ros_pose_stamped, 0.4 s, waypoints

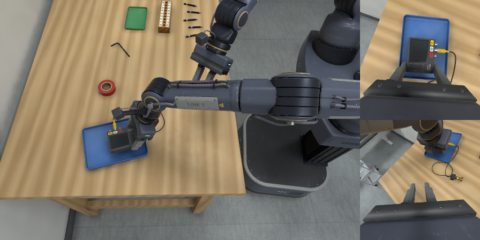R 558 155 156, 29 59 -76, 80 -58 -14, 24. L 750 284 45, 39 16 -91, 37 -93 0, 69. Camera 583 592 775, 3 -46 -89, -99 -11 3
right_pose: {position: {x: 0.5576, y: 0.1548, z: 0.1565}, orientation: {x: -0.846, y: -0.404, z: -0.273, w: 0.216}}
right_gripper: {position: 0.0243}
left_pose: {position: {x: 0.7495, y: 0.2844, z: 0.0449}, orientation: {x: -0.958, y: -0.185, z: -0.213, w: 0.042}}
left_gripper: {position: 0.0694}

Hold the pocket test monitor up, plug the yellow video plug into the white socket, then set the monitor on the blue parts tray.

right_pose: {position: {x: 0.5577, y: 0.1545, z: 0.1565}, orientation: {x: -0.846, y: -0.404, z: -0.273, w: 0.216}}
left_pose: {position: {x: 0.7493, y: 0.2834, z: 0.0388}, orientation: {x: -0.958, y: -0.186, z: -0.215, w: 0.043}}
left_gripper: {position: 0.0596}
